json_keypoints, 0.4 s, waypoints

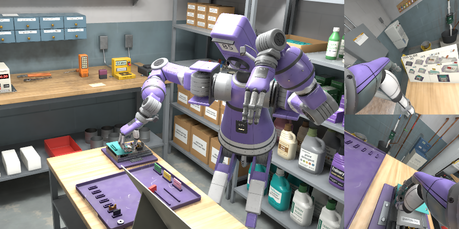R 246 -460 73, 1 0 -100, 64 -77 0, 17, tips 15 31 124, 24 64 126, 5 61 126, -10 43 55. L 569 123 454, 0 0 -100, -100 0 0, 96, tips 15 12 123, 21 -106 124, 4 -106 125, -13 -107 122. Base. Camera 1639 303 834, -87 -35 -35, -39 92 4
{"right": {"points": [245.0, -460.4, 192.7, 233.8, -446.3, 72.7, 257.4, -474.4, 72.8], "thumb": [15.4, 30.7, 124.3], "index": [24.1, 63.6, 125.6], "middle": [5.2, 61.4, 125.7], "ring": [-10.0, 43.5, 55.3]}, "left": {"points": [568.6, 123.5, 574.2, 510.6, 123.1, 454.3, 626.6, 122.9, 454.2], "thumb": [15.1, 12.0, 123.1], "index": [21.1, -105.7, 124.2], "middle": [4.0, -106.2, 125.3], "ring": [-12.5, -106.9, 121.5]}, "base": [0.0, 0.0, 0.000]}

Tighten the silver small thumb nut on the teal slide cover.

{"right": {"points": [245.5, -459.6, 192.4, 220.7, -452.0, 72.5, 269.6, -465.8, 72.3], "thumb": [15.4, 25.7, 124.3], "index": [23.5, 70.3, 125.7], "middle": [6.0, 71.7, 125.2], "ring": [-10.0, 42.0, 60.4]}, "left": {"points": [568.9, 123.6, 574.5, 510.8, 123.1, 454.5, 626.8, 122.9, 454.4]}, "base": [-0.1, -0.1, 0.000]}
